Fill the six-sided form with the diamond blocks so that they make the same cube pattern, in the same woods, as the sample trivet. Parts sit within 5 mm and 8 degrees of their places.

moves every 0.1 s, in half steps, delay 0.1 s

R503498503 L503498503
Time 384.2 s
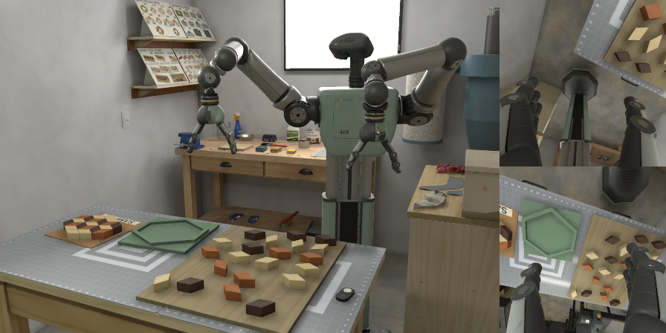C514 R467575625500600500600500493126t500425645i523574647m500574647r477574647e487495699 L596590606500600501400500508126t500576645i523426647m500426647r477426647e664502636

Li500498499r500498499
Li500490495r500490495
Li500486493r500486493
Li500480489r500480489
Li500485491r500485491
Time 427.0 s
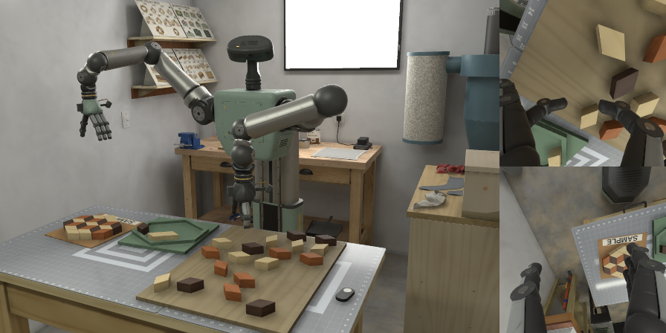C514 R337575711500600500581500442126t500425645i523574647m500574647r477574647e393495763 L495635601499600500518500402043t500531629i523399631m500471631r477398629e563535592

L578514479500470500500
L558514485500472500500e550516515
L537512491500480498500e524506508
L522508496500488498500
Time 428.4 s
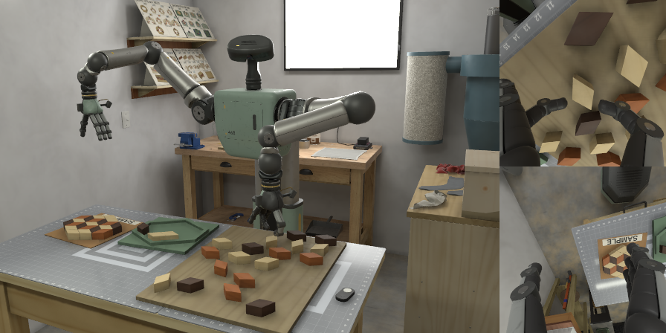C514 R338575710500600500581500442126t500425645i523574647m500574647r477574647e393495763 L514640595500600500545500411043t500531629i523399631m500471631r477398629e582541596

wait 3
L500512502
L498524500498500502500
L500526500
L500520500t500497500i500498498m500502500
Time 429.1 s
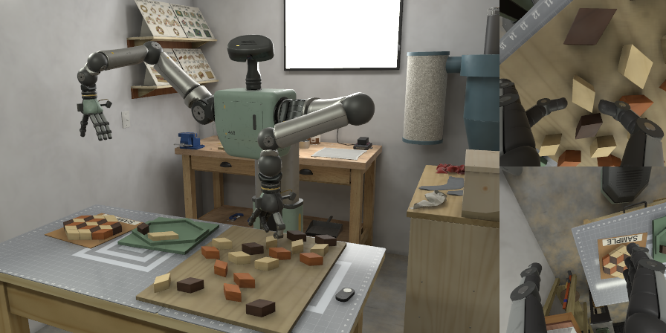C514 R338575711500600500581500442126t500425645i523574647m500574647r477574647e393495763 L514643595500600500545500411043t500531629i523399631m500471631r477397629e581542596

L502512502500500500500t500494500m500505500
L502504502
Lm500505500
Lt500497500m500505500
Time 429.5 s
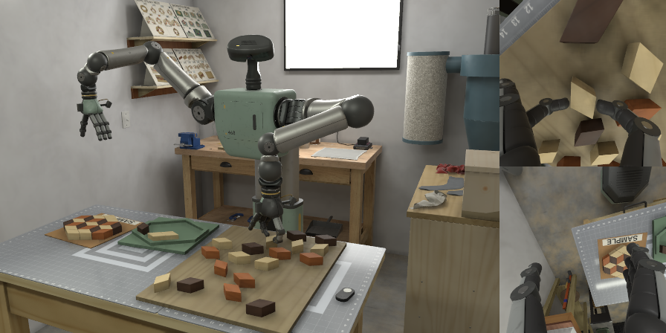C514 R338575710500600500581500442126t500425645i523574647m500574647r477574647e393495763 L513646595500600500545500411035t500527629i523400632m500475631r477397629e580544596

Lm500505500
L500500502t500501499m500501499
Lt500499498i500500499m500504498r500503503
L502500502i500503502r500505505
Lt500497499i500504503m500505499r500506505
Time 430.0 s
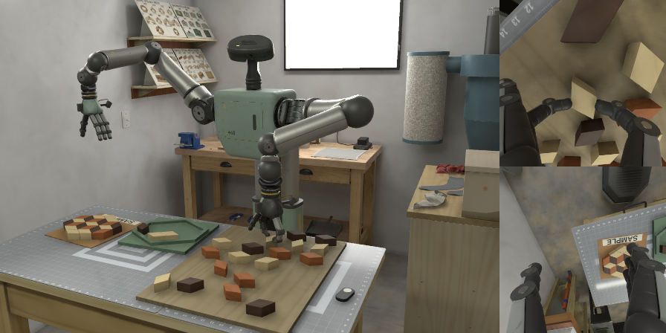C514 R338575711500600500581500442126t500425645i523574647m500574647r477574647e393495763 L513646595500600500545500411031t500526629i523402633m500478630r477398630e580544595

Li500503502r500506505
Lr500506505
L502496502i500499499m500504499r500507505
L502490502r500505503
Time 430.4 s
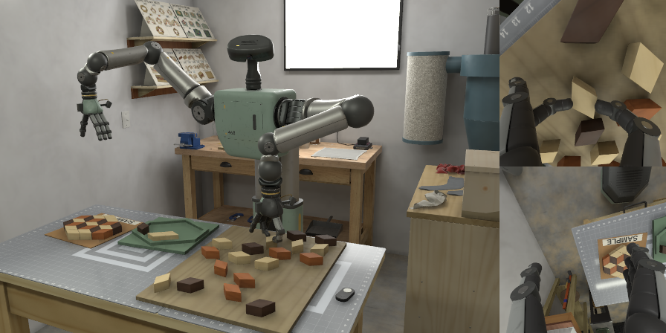C514 R338575711500600500581500442126t500425645i523574647m500574647r477574647e393495763 L513646595500600500545500411030t500526629i523410639m500479630r477405636e581544596

L502476502t500496499i500497498m500505498r500502501
L500462502r500503502
L493454503500504500500r500505503
L483454505500512500500
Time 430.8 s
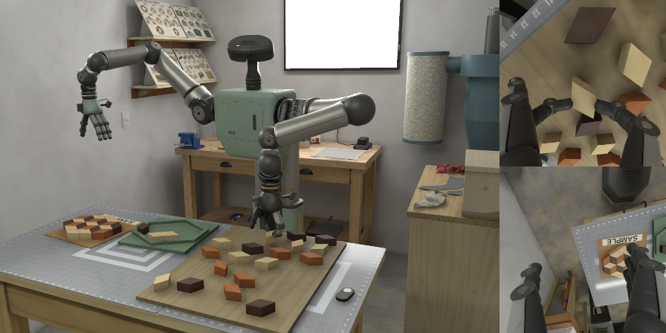C514 R338575710500600500581500442126t500425645i523574647m500574647r477574647e393495763 L513640595500600500545500411029t500526629i523409639m500479630r477410639e582542596

L461464509500524500500e460468491
L439476513500532498500
L414482518500536498500
L397486523500538500500
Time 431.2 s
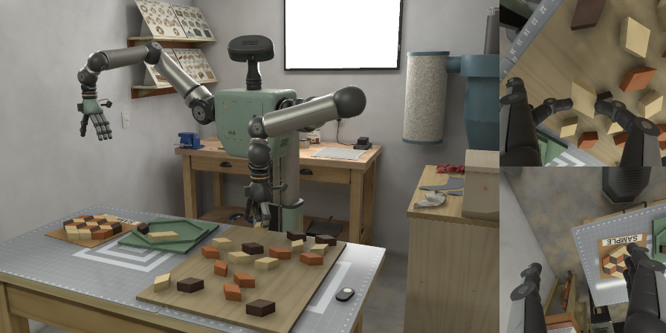C514 R338575710500600500581500442126t500425645i523574647m500574647r477574647e393495763 L503633597500600499527499404029t500526629i523409638m500479630r477414641e574536595

L389490527500540500500
L389490527500540502500e384478497
L393492526500538502500
L393494526500538500500
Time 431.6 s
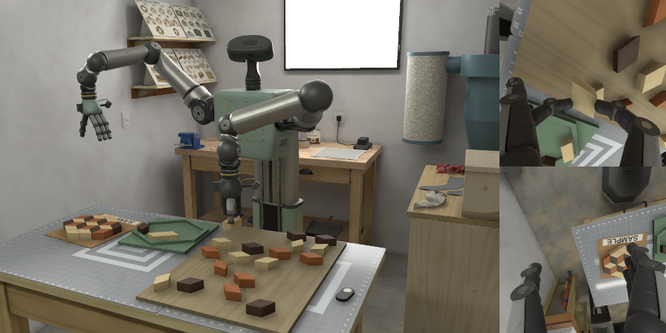C514 R337575710500600501581500442126t500425645i523574647m500574647r477574647e393495763 L479631602500600500497500400029t500526629i523409638m500479630r477414641e549531592

L393498526500538500500
L391498524500538502500
L391500524500538502500e392498534
L393502524500538500500
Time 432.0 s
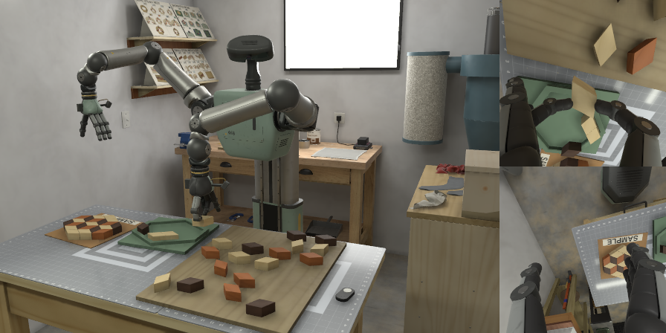C514 R337575711500600500581500442126t500425645i523574647m500574647r477574647e393495763 L454631608500600500469500405029t500526629i523409638m500479630r477414641e525530596

L393504524500538500500
L395504524500538502500
L400508523498538502500
L406512521498538502500
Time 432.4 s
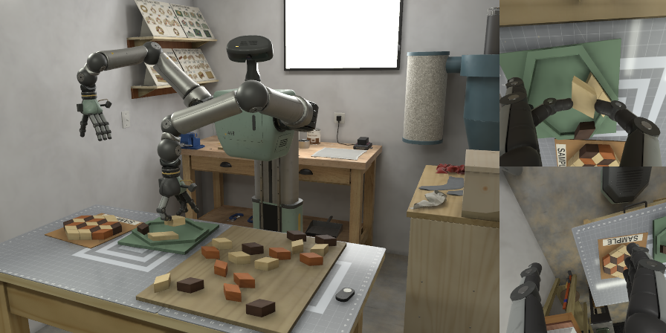C514 R337575711500600500581500442126t500425645i523574647m500574647r477574647e393495763 L430632613501600501443501418029t500526629i523409638m500479630r477414641e502531606

L424514518500536502500
L442512515500532502500
L465508509498522502500
L483506505498512502500
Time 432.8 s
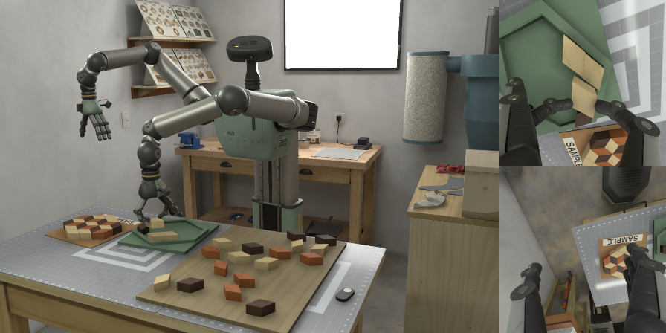C514 R337575711500600500581500442126t500425645i523574647m500574647r477574647e393495763 L414636616500600500424501435029t500526629i523409638m500479630r477414641e486535618

L496502501
L502500502500502500500
L504498501
hold
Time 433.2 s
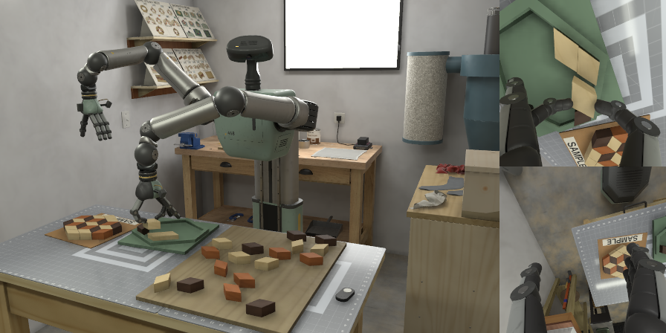C514 R338575711500600500581500442126t500425645i523574647m500574647r477574647e393495763 L413636617500600500422500438029t500526629i523409638m500479630r477414641e484536620

hold
hold
L506498499
hold
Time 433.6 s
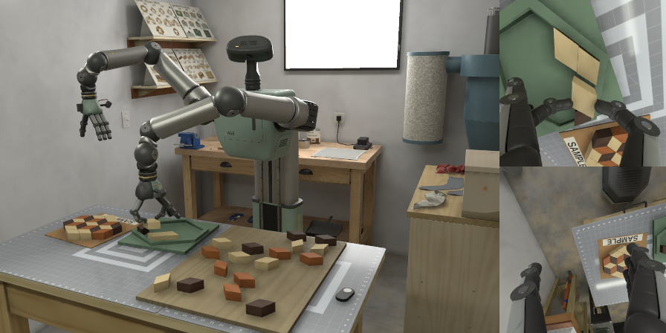C514 R337575711500600500581500442126t500425645i523574647m500574647r477574647e393495763 L413636617500600500422500438029t500526629i523409638m500479630r477414641e484536620

L506498501
hold
hold
hold
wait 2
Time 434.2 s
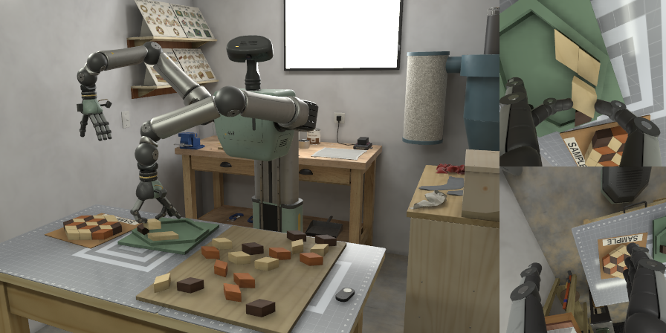C514 R337575711500600500581500442126t500425645i523574647m500574647r477574647e393495763 L413636617500600500422500438029t500526629i523409638m500479630r477414641e484536620

hold
L502504502500500502500
L502510502
L502516502
L502516502
L502514500
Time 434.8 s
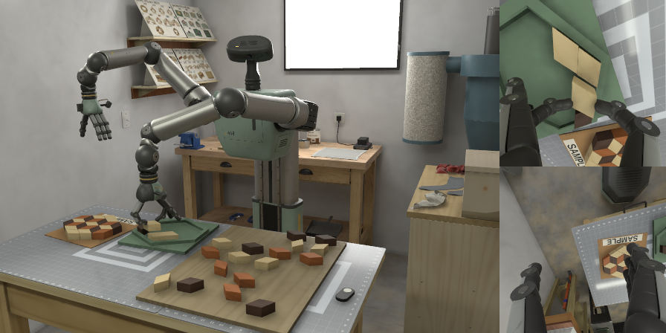C514 R337575711500600500581500442126t500425645i523574647m500574647r477574647e393495763 L413639617500600500422500438029t500526629i523409638m500479630r477414641e484538620

L500512498
L500514498
L502516500
L504516499
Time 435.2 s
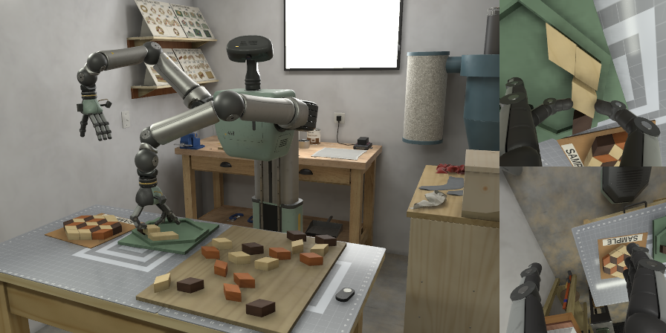C514 R337575711500600500581500442126t500425645i523574647m500574647r477574647e393495763 L412642616500600500422500438029t500526629i523409638m500479630r477414641e483540620

L502514498
L502508500
L502502502
hold
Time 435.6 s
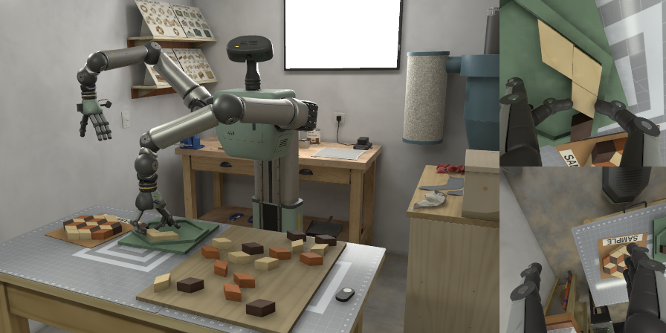C514 R337575711500600500581500442126t500425645i523574647m500574647r477574647e393495763 L412645616500600500422500438029t500526629i523409638m500479630r477414641e482542620

hold
L504500499t500497499m500504499r500501500
L502500500t500499500m500501500
L502498500t500501500i500499500m500499500r500499500
L504494499r500499500
L506486499500498500500t500502500m500499500
L512476498500496500500t500503500i500497498m500497500r500497498
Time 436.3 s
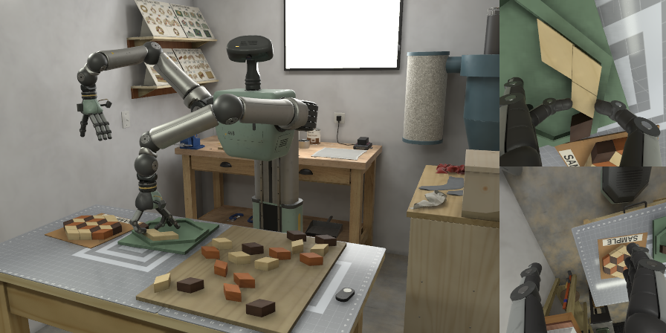C514 R337575711500600500581500442126t500425645i523574647m500574647r477574647e393495763 L412645616500600500422500438030t500526629i523409638m500478631r477414641e482542620

L527466493500490500500t500506500i500493495m500493500r500490493e520470486
L544464486500482502500t500504500i500492494r500488492
L567470475500478500500i500494495r500488491
L586478468500478500500i500495496
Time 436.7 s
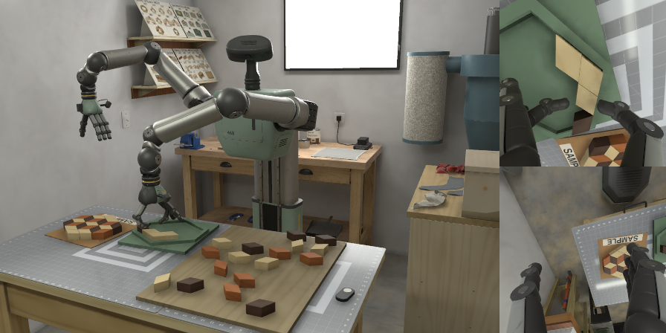C514 R337575711500600500581500442126t500425645i523574647m500574647r477574647e393495763 L416639614499600500427499432040t500530629i523403634m500473631r477406636e487536616

L595484462500478500500r500496496
L600488459502476500500
L601490461502478500500i500498498r500497498
L601492463500478500500i500499499
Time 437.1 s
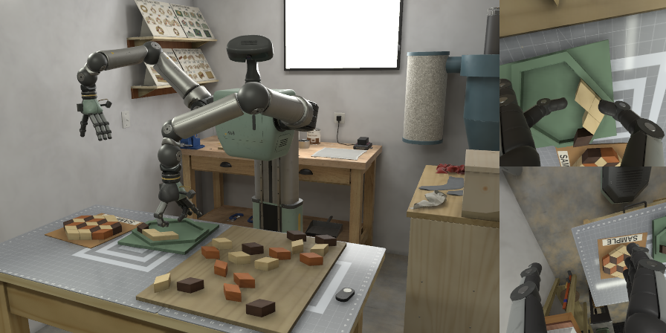C514 R337575710500600500581500442126t500425645i523574647m500574647r477574647e393495763 L436635606499600500440499420043t500531629i523398630m500471631r477402633e505532603

L601494463500478498500r500496496e584490468
L603496461500476498500e585490474
L603498461500476500500r500498498
L603500461502478500500
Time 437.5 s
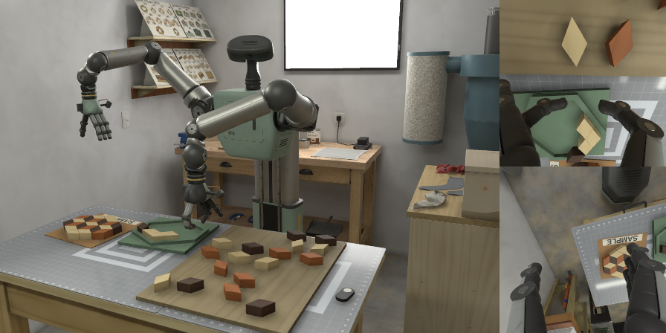C514 R337575711500600500581500442126t500425645i523574647m500574647r477574647e393495763 L457634598499600500454499411043t500531629i523398629m500471631r477398630e526530595

L602500459502478498500
L602502459500478498500
L603504461500476500500e591506497
L603504461500476500500
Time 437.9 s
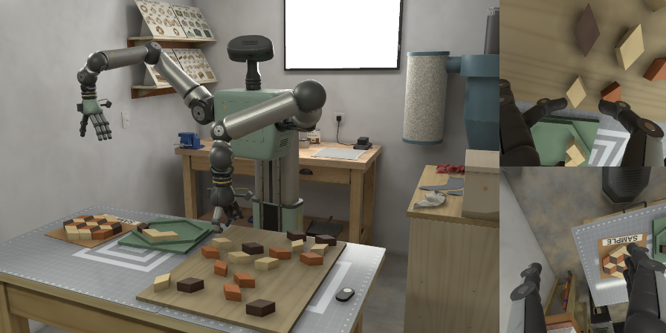C514 R337575710500600500581500442126t500425645i523574647m500574647r477574647e393495763 L479635589499600500470500405043t500531629i523398629m500471631r477397629e547531592

L603504463500478500500
L601506463500478498500
L597510464500476498500
L589512465500476500500e568516516
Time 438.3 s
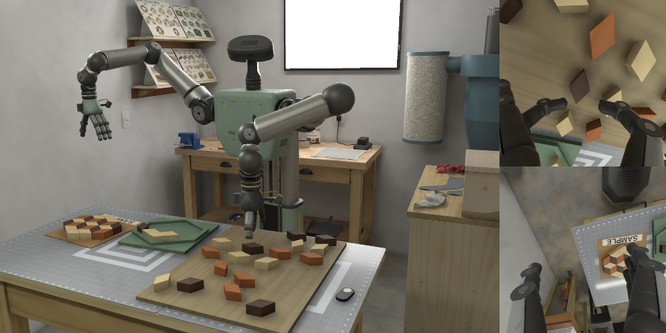C514 R338575711500600500581500442126t500425645i523574647m500574647r477574647e393495763 L501636580499600500487500401043t500531629i523398629m500471631r477397629e568534593

L572514472500478500500
L555514480500482498500
L536512487500486498500
L519510492500492500500
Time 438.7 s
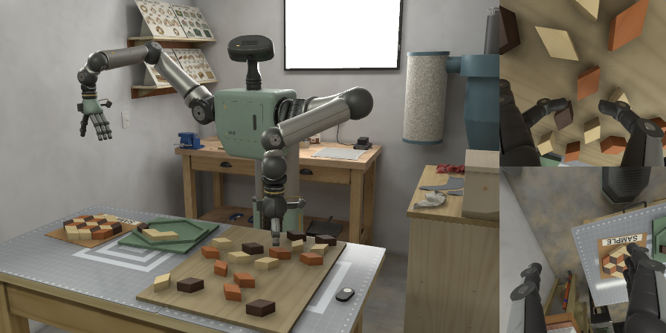C514 R338575710500600500581500442126t500425645i523574647m500574647r477574647e393495763 L516639574500600500503500400043t500531629i523398629m500471631r477397629e580538597

L510504498
L504500501
hold
hold
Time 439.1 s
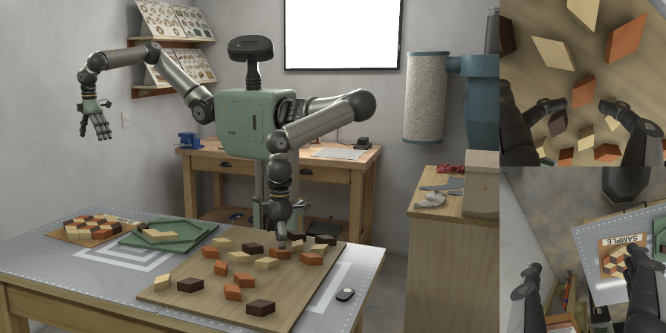C514 R338575710500600500581500442126t500425645i523574647m500574647r477574647e393495763 L519641572500600500507500400043t500531629i523398629m500471631r477397629e582539597

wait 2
L498500502
hold
L498498502
hold
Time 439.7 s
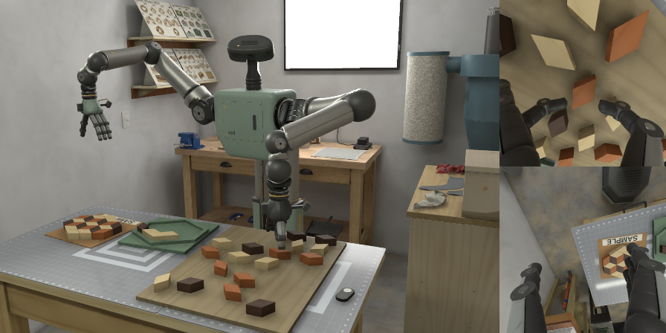C514 R338575710500600500581500442126t500425645i523574647m500574647r477574647e393495763 L519641573500600500507500400043t500531629i523398629m500471631r477397629e582539597

hold
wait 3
L502510502500498500500
L502520500498498498500
L502524500e493518493
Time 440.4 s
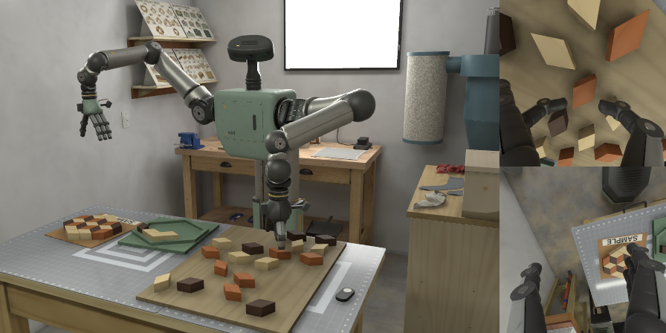C514 R338575710500600500581500442126t500425645i523574647m500574647r477574647e393495763 L518642573500600500507500400043t500531629i523398629m500471631r477397629e582539597

L502520502500500500500t500497500m500502500e497522494
L502514502t500494500m500505500
hold
L500500502m500505500
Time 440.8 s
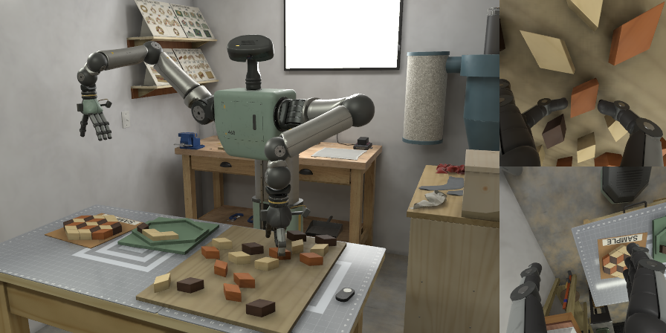C514 R338575710500600500581500442126t500425645i523574647m500574647r477574647e393495763 L518646572500600500508500400039t500529629i523398629m500473631r477397629e581543596

Lt500497500m500505500
Lt500500499m500505500
Lt500501499i500501500m500502499r500501501
Lt500499499i500505504m500504498r500505504
Li500506505m500503498r500506505
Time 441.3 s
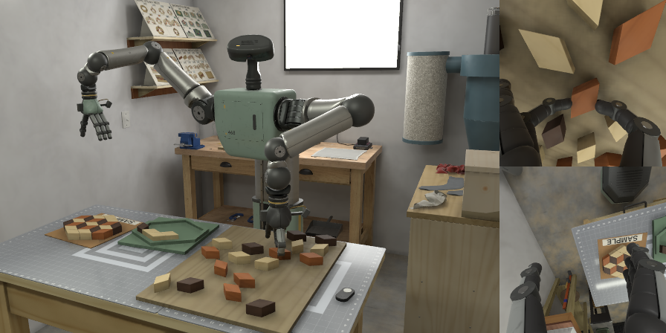C514 R338575711500600500581500442126t500425645i523574647m500574647r477574647e393495763 L518646572500600500508500400031t500527629i523399630m500478631r477398629e581543596

Lt500496499i500506505m500504499r500506505
Li500506505r500506505
Li500507505r500506505
L502496502i500507504m500504499r500507505
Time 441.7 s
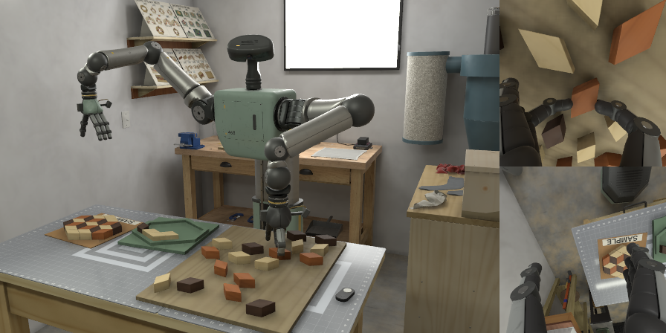C514 R338575710500600500581500442126t500425645i523574647m500574647r477574647e393495763 L518646572500600500508500400030t500526629i523406636m500479630r477405635e581543596

L502490502i500506504
L502476502i500506503
L501462504t500496499m500505499r500503502
L495452505500496500500
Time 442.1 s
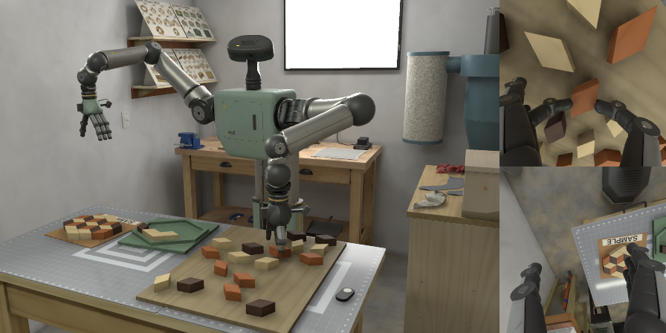C514 R338575710500600500581500442126t500425645i523574647m500574647r477574647e393495763 L518643572500600500508500400030t500526629i523414641m500479630r477411639e582542596

L486452511500492500500
L467464518500484500500
L448478528500478500500
L426484538500476500500e434480482
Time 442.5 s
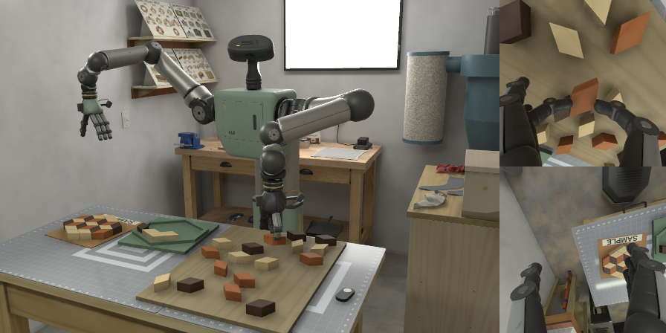C514 R338575711500600500581500442126t500425645i523574647m500574647r477574647e393495763 L513634575500600500517500401029t500525629i523416641m500478631r477413641e581539596

L411486545500474500500e419478480
L405488548500474500500e413484482
L404492550500474502500e408492485
L404492550500474502500e406494489
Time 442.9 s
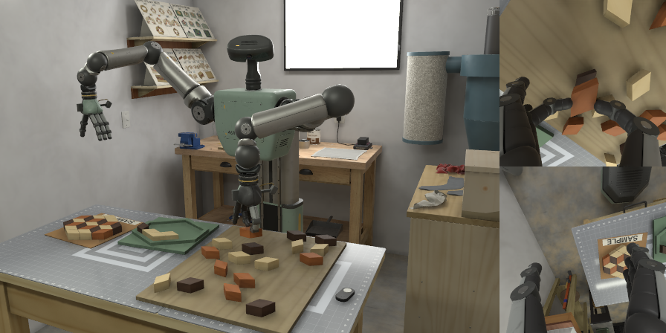C514 R337575710500600501581500442126t500425645i523574647m500574647r477574647e393495763 L494632584501600500535500406029t500525629i523416641m500478631r477413641e565535593

L405494548500474502500e404492496
L407496548500474502500e401478506
L407496548500474502500e399480513
L409496547500474502500
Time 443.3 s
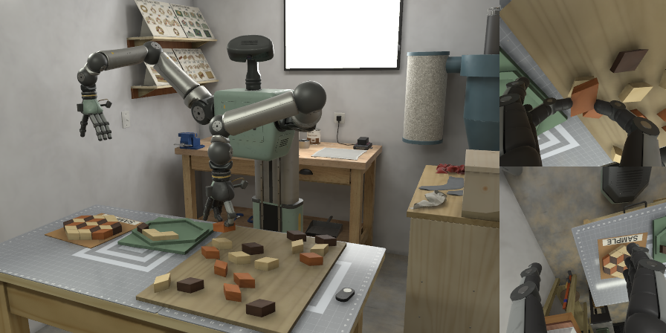C514 R337575710500600500581500442126t500425645i523574647m500574647r477574647e393495763 L473631595500600500553500415029t500525629i523416641m500478631r477413641e544532592

L408498550500474502500
L407500548500476500500
L407500548500476500500
L407502548500474502500e405512534
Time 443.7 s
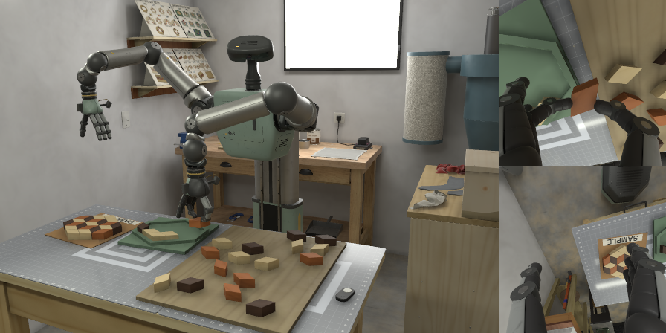C514 R337575711500600500581500442126t500425645i523574647m500574647r477574647e393495763 L452631605501600500568500427029t500525629i523416641m500478631r477413641e523532595

L409504547500474502500e406500544
L407504548498474502500e404496554
L409504547498476502500e409508558
R504498501 L413506547500474502500t500497499m500506497
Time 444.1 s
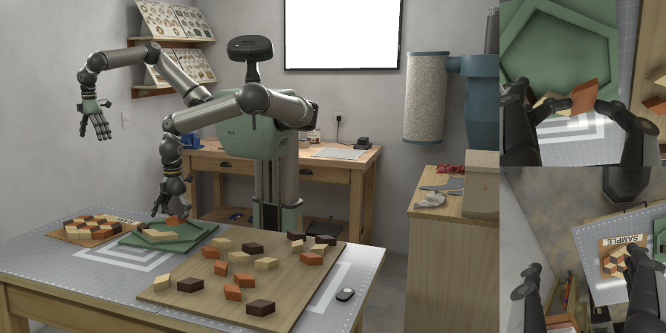C514 R337575711500600500581500442126t500425645i523574647m500574647r477574647e393495763 L431632615501600500581499442029t500525629i523416641m500478631r477413641e503533605

L422510541500474502500
L437512534500476502500
L452510527498480502500
L471508518498486502500
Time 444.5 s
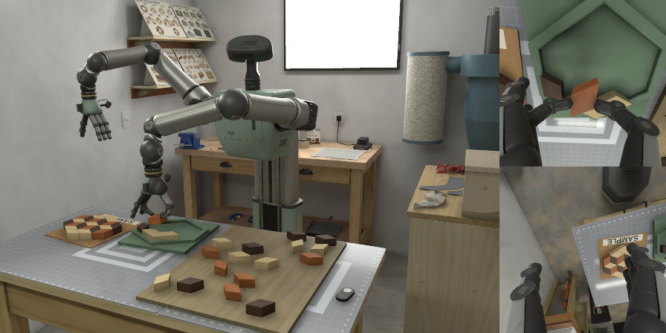C514 R337575711500600500581500442126t500425645i523574647m500574647r477574647e393495763 L415635624501600500591500458029t500525629i523416641m500478631r477413641e487538616

L485504509500492502500
L496502503500496500500
L500500502
hold
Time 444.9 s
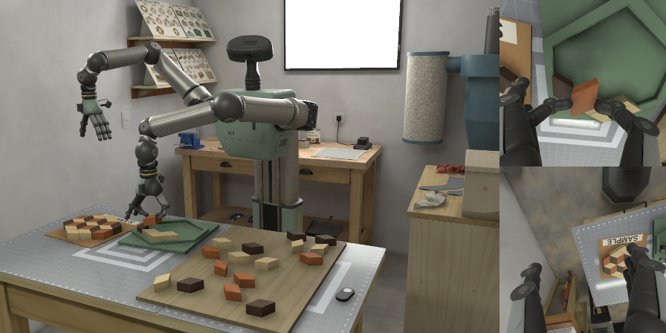C514 R337575711500600500581500442126t500425645i523574647m500574647r477574647e393495763 L411636626500600500593500463029t500525629i523416641m500479631r477413641e482541621

hold
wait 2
L506496499
hold
L506498499
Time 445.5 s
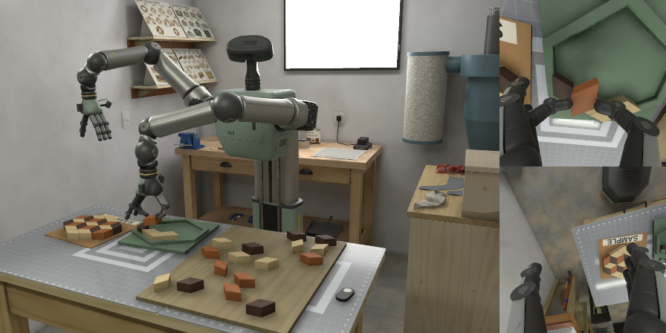C514 R337575711500600500581500442126t500425645i523574647m500574647r477574647e393495763 L411636625500600500593500463029t500525629i523416641m500479631r477413641e482541621

hold
hold
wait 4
L502504502502500502500
L500512500
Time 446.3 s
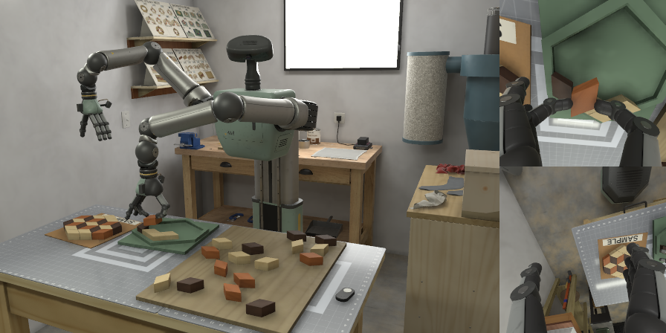C514 R337575711500600500581500442126t500425645i523574647m500574647r477574647e393495763 L411636625500600500593500463029t500525629i523416641m500479631r477413641e482541620

L500516500
L502516500
L502514500
L502514498
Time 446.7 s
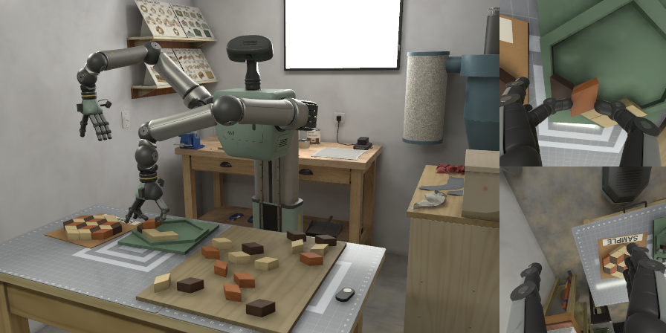C514 R337575711500600500581500442126t500425645i523574647m500574647r477574647e393495763 L411640625500600501593501463029t500525629i523416641m500479631r477413641e482543620

L502514498
L502514500
L502512500
L500508500
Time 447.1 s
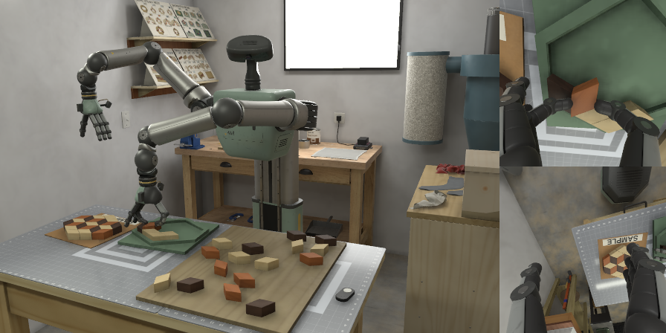C514 R337575711500600500581500442126t500425645i523574647m500574647r477574647e393495763 L410643625500600501593500463029t500525629i523416641m500479631r477413641e481546621

hold
L502500502
L504500501
hold
